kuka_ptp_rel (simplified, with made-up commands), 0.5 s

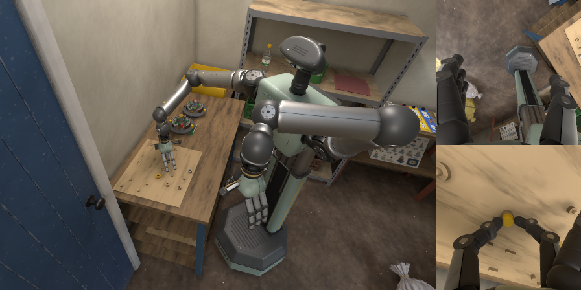R joints 66 61 -90 87 -67 -8 31, 491 -406 39, 0 5 -100, 13 99 5, 16, tips 0 -18 145, 23 103 129, 0 16 147, -23 102 129. L joints 155 32 -138 101 -78 49 -129, 494 265 508, 0 0 -100, 0 -100 0, 126, tips 0 76 145, 23 -74 147, 0 -74 147, -23 -74 147. Torso joints 844. Base. Camera 809 546 1135, -42 -58 -70, -85 52 8

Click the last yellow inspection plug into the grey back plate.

R: GRIP(0.0)
R: SET_thumb({thumb_x 0.0, thumb_y 10.2, thumb_z -4.8})
R: SET_index({index_x 0.0, index_y -6.8, index_z 6.1})
R: SET_middle({middle_x 0.0, middle_y -16.3, middle_z -7.1})
R: SET_ring({ring_x 0.0, ring_y -5.4, ring_z 4.4})
